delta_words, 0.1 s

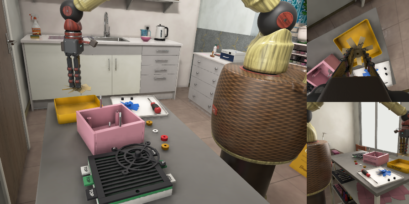R -306 288 887, 1 100 -1, 0 1 100, 28. Camera 434, 3 37 93, 100 -7 0

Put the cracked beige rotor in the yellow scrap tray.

R left 2 down 43 away 2 cw 2 close 3
